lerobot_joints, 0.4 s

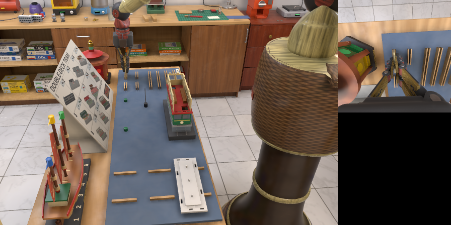R joints 18 70 17 37 0 55 -123, 798 -255 60, 0 -1 -100, -97 -26 0, 3. Torso joints 418. Base. Camera 362 1057 711, 13 -82 -56, -99 -17 1
{"j1.pos": 18.3, "j2.pos": 70.3, "j3.pos": 17.0, "j4.pos": 37.1, "j5.pos": -0.4, "j6.pos": 55.0, "j7.pos": -123.2, "grip.pos": 2, "t1.pos": 417.6, "forward.pos": 0.0, "left.pos": 0.0, "turn_left.pos": 0.0}

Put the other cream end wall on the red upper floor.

{"j1.pos": 18.4, "j2.pos": 69.0, "j3.pos": 17.1, "j4.pos": 37.8, "j5.pos": -0.5, "j6.pos": 55.7, "j7.pos": -123.1, "grip.pos": 0, "t1.pos": 417.6, "forward.pos": 0.2, "left.pos": 0.0, "turn_left.pos": 0.0}
